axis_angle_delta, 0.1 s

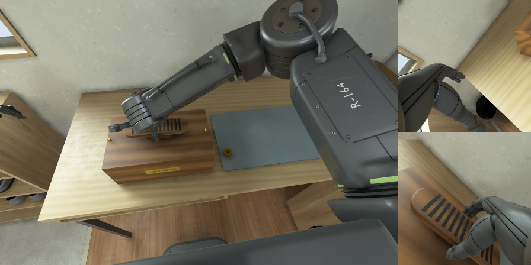R 481 75 1047, 1 -2 -100, 100 -1 1, 66, tips 12 0 105, 20 79 106, 5 78 105, -8 34 56, -18 33 50. L 500 480 1091, 0 0 -100, -97 26 0, 81, tips 13 10 103, 20 -89 104, 5 -90 105, -9 -33 66, -17 -33 67. Base. Head -9 54. Camera 126 -8 1495, 57 -9 -81, -15 -99 0

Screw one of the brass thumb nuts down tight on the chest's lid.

right position: 0.0 0.0 0.0; gripper: 6.6; thumb: 0.0 0.0 0.0; index: 0.0 0.0 0.0; middle: 0.0 0.0 0.0; ring: 0.0 0.0 0.0; little: 0.0 0.0 -0.1
left position: 0.0 0.0 0.0; thumb: 0.0 0.0 0.0; index: 0.0 0.0 0.0; middle: 0.0 0.0 0.0; ring: 0.0 0.0 -0.8; little: -0.1 0.0 -1.7
base: 0.0 0.0 0.0
head: 0.1 -0.1
